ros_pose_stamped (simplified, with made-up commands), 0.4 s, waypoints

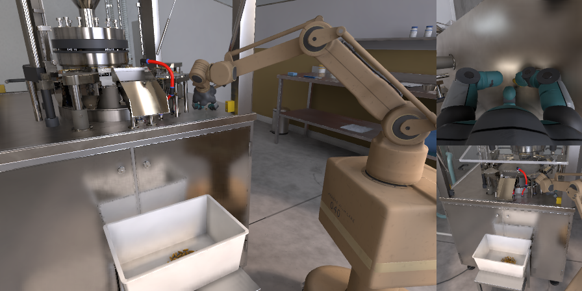R 608 -487 984, -13 -68 -72, 14 71 -69, 24, tips 0 -23 110, 19 11 109, -19 11 109. Camera 652 754 1236, -7 -94 -34, -100 8 0
pose: {position: {x: 0.6078, y: -0.4872, z: 0.9836}, orientation: {x: -0.090, y: -0.924, z: 0.371, w: 0.033}}
gripper: {position: 0.0238}
thumb: {thumb_x: 0.0000, thumb_y: -0.0225, thumb_z: 0.1101}
index: {index_x: 0.0192, index_y: 0.0111, index_z: 0.1094}
middle: {middle_x: -0.0192, middle_y: 0.0111, middle_z: 0.1095}

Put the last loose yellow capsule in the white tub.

pose: {position: {x: 0.6075, y: -0.4893, z: 0.9783}, orientation: {x: -0.090, y: -0.924, z: 0.371, w: 0.033}}
gripper: {position: 0.0241}
thumb: {thumb_x: 0.0000, thumb_y: -0.0226, thumb_z: 0.1101}
index: {index_x: 0.0197, index_y: 0.0113, index_z: 0.1097}
middle: {middle_x: -0.0197, middle_y: 0.0114, middle_z: 0.1098}
